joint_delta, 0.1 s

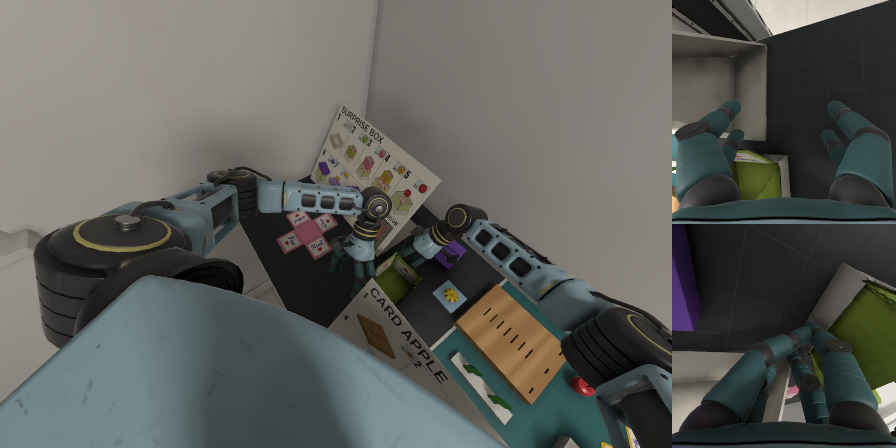R joints 61 13 -88 60 95 -67 -139, 463 8 34, -25 36 -90, -97 -3 26, 0, tips 19 21 124, 19 30 140, -19 10 140, -19 -11 140. L joints 49 34 -77 94 -90 98 117, 300 111 79, -61 -7 -79, 38 84 -38, 90, tips 19 53 131, 19 -53 131, -19 -55 131, -19 53 131. Torso joints 781. Base. Camera 113 36 665, 46 28 -84, 52 -86 0

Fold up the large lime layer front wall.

R499499500498501500500500t500507495i500492500m500500500r500500500 L510479500467501507497501t500500500i500500500m500506501r500500500 B500500500
